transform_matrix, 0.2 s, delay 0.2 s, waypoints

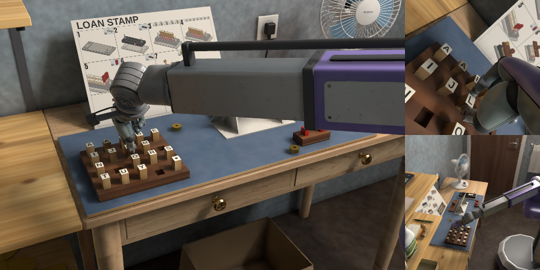R 666 450 57, 1 -14 -99, 100 6 0, 0, tips 15 35 121, 16 63 122, 7 33 80, -8 30 72, -17 30 63. Base. Camera -160 612 566, 80 -33 -50, -38 -93 1
matrix: -0.064 0.998 0.007 0.666 0.987 0.065 -0.145 0.450 -0.145 -0.002 -0.989 0.057; gripper: 0.000; thumb: 0.015 0.035 0.121; index: 0.016 0.063 0.122; middle: 0.007 0.033 0.080; ring: -0.008 0.030 0.072; little: -0.017 0.030 0.063
base: 0.000 0.000 0.000

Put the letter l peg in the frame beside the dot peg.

matrix: -0.076 0.997 0.008 0.667 0.988 0.076 -0.135 0.448 -0.135 -0.002 -0.991 0.095; thumb: 0.017 0.045 0.117; index: 0.017 0.052 0.120; middle: 0.007 0.032 0.073; ring: -0.008 0.028 0.065; little: -0.016 0.030 0.059
